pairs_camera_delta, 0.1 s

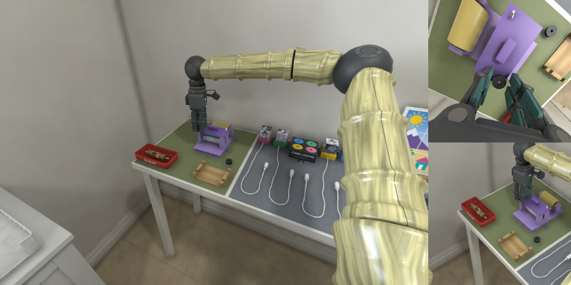R -62 -76 800, 0 83 56, -17 55 -82, 35. Base. Head -25 34. Camera 497, 0 -83 -56

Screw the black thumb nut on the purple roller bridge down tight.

position x=+0 y=-9 z=-5 rotation rx=+0.0 ry=-1.3 rz=-0.8 | base forward=+0 left=+0 turn_left=+0.0 | head pan=+0.1 tilt=+0.0
